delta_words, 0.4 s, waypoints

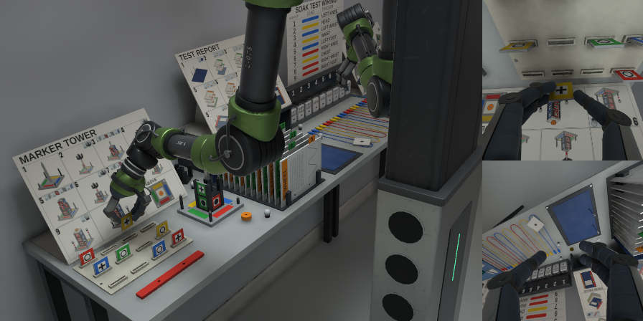R 328 452 1497, -16 95 27, -86 0 -50, 50, tips 0 -34 145, 12 33 146, -12 33 146. L -342 646 1069, -23 95 21, -74 -4 -67, 30, tips 0 25 145, 12 -18 145, -12 -27 147. Base. Camera 715, -3 43 90, 100 6 0

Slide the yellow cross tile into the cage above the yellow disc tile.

R right 0 close 1t500500500i500500500m500500500 L right 20 up 30 away 35 tipaway 11 ccw 34 tipleft 3 close 15t500494499i500500500m500510497 B500500500
